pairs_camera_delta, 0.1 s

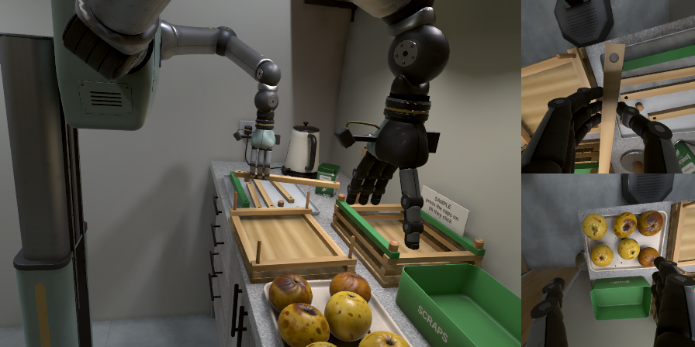R 191 62 577, -9 95 31, -19 -32 93, 126, tips 0 -75 145, 23 74 147, 0 74 147, -23 74 147. L 0 0 1224, -8 97 23, 11 -22 97, 16, tips 0 20 145, 23 -14 146, 0 -14 147, -23 -14 147. Base. Camera 521, 8 -95 -31

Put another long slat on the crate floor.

R: position x=+0 y=+0 z=+0 index index_x=+0 index_y=+0 index_z=+0 middle middle_x=+0 middle_y=+0 middle_z=+0 ring ring_x=+0 ring_y=+0 ring_z=+0 | L: position x=-11 y=+2 z=-8 rotation rx=-0.7 ry=+8.5 rz=+2.8 grip=-15 thumb thumb_x=+0 thumb_y=-26 thumb_z=-13 index index_x=+0 index_y=+12 index_z=-5 middle middle_x=+0 middle_y=+14 middle_z=-6 ring ring_x=+0 ring_y=+16 ring_z=-7 | base forward=+0 left=+0 turn_left=+0.0
